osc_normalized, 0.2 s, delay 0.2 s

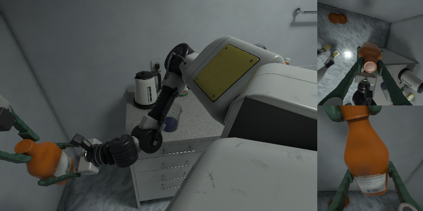R 587 -93 189, 77 58 -26, 64 -70 31, 98. L 552 -67 321, 25 -20 -95, 65 -69 31, 37. Camera 138 -70 629, 49 -65 -59, -80 -60 0

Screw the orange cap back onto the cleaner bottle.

[0.000, 0.000, 0.000, 0.000, 0.000, 0.000, -0.35, 0.000, 0.000, 0.000, 0.000, 0.000, 0.000, 0.01]
